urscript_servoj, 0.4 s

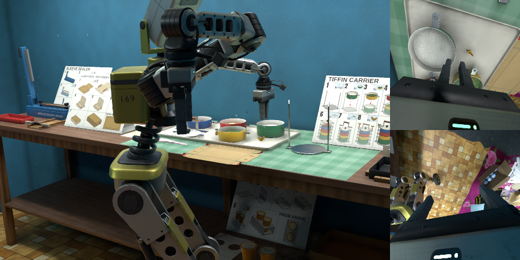R joints 118 12 69 104 60 96 58, 160 -554 1116, 0 0 -100, 0 -100 0, 110. L joints 108 83 -121 82 -86 78 -34, 383 546 883, -1 0 -100, -52 -85 1, 20. Torso joints 390. Base. Camera 279 -1590 1349, -9 97 -23, 100 8 -5
servoj([2.0669, 0.2133, 1.2121, 1.8092, 1.0412, 1.6696, 1.0037]) # right
rq_move(0) # right
servoj([1.8923, 1.4505, -2.1086, 1.4289, -1.4986, 1.3680, -0.5886]) # left
rq_move(209) # left
set_torso([0.390])
set_base([0.000, 0.000, 0.0000])

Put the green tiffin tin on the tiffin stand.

servoj([1.8850, 1.4499, -2.1107, 1.4315, -1.5010, 1.3558, -0.5875]) # left
